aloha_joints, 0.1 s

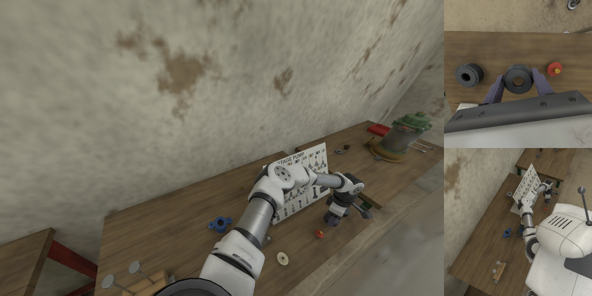R joints 52 88 111 58 72 67 60, 323 -649 56, -16 -4 -99, -25 97 0, 56. Torso joints 668. Base. Camera 247 -38 733, 71 -35 -61, -44 -90 0
[0.906, 1.538, 1.930, 1.014, 1.256, 1.163, 1.045, 0.51, 0.668, 0.000, 0.000, 0.000]

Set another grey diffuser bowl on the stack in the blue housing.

[0.749, 1.625, 1.919, 1.259, 1.256, 1.163, 0.978, 0.42, 0.668, 0.000, 0.000, 0.000]
